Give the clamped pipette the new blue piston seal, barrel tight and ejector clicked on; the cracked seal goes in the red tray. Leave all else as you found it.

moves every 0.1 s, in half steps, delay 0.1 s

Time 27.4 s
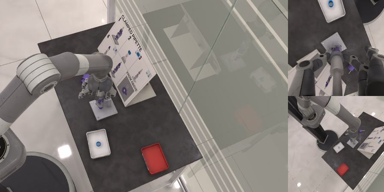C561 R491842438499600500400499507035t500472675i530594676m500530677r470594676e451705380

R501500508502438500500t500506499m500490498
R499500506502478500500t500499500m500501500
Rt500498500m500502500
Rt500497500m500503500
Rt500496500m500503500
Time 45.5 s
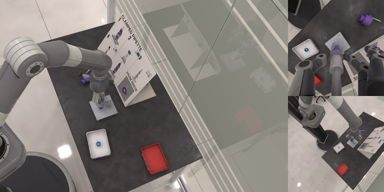C561 R490841439499600500516501599036t500471675i530595676m500530677r470595676e440702392

R511500498502394500500
R508500499502394500500
R508500499502394498500
R508500501500394498500
R506500501500392500500
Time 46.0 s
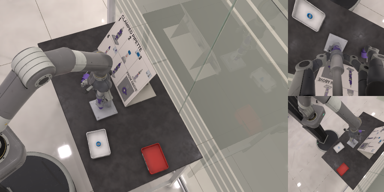C561 R490841439500600500423500564036t500472675i530595676m500531677r470595676e446703384

R504500501500392500500
R504500501502392500500
R502500500500400500500
R502496500500440500500
R500494500
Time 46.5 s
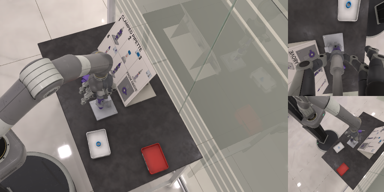C561 R491841439500600500405500468036t500472675i530595676m500531677r470595676e453705377

hold
R500498500
R500498500500500500500
hold
hold
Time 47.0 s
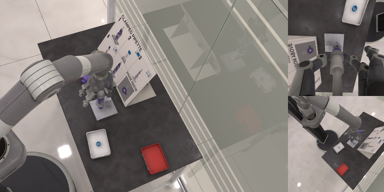C561 R491840439500600500408500460036t500472675i530595676m500531677r470595676e453705376

R500486500
R500470500
R498450500
R498436500500502500500
R488442496500508502500
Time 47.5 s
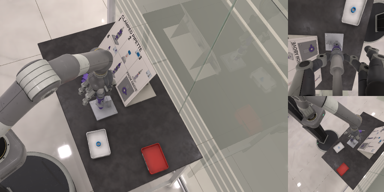C561 R491833439500600500408500460036t500472675i530595676m500531677r470595676e450702374

R473458494500518502500
R447484488500536500500
R426508484500550500500
R422540484498550500500
R433568485498542502500
